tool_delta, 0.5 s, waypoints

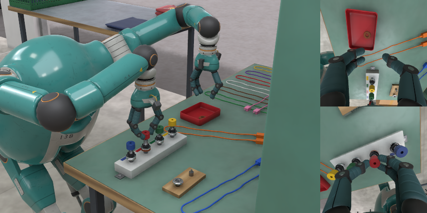R -41 601 1102, 0 100 0, -86 1 -52, 16, tips 0 -16 144, 12 18 146, -12 16 145. L 161 578 1347, 0 100 0, 76 0 -65, 40, tips 0 29 145, 12 -28 146, -12 -28 146. Base. Camera 704, 0 42 91, 100 0 0

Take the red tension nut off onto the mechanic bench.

R477509479500500529485t500508497i500491497m500495498 L500500500500500500501t500500500i500501500m500501500 B500500500
